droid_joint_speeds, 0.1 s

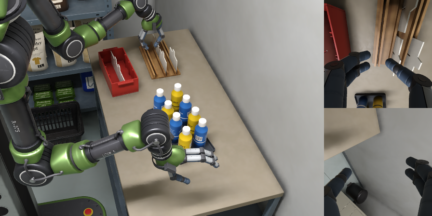R joints 9 -6 125 0 -106 -1, 524 -287 238, 78 -11 -62, 61 -9 78, 100, tips 0 -59 146, 12 58 147, -12 58 147. L joints 33 13 89 19 -68 150, 537 480 135, -2 -1 -100, 100 8 -2, 27, tips 0 22 145, 12 -22 147, -12 -22 147. Torso joints 800. Base. Camera 249 -890 1153, 17 68 -71, 98 -22 3

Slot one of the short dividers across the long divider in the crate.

[0.00, 0.00, 0.01, 0.00, 0.00, 0.00, 0.21, 0.000, 0.000, 0.000, 0.000, 0.000, 0.000, 0.000, 0.000, 0.000, -0.06, 0.25, -0.44, 0.03, 0.22, -0.04, 0.78, 0.000, 0.000, 0.000, 0.000, 0.000, 0.000, 0.000, 0.000, 0.000, 0.000, 0.000, 0.000, 0.00]
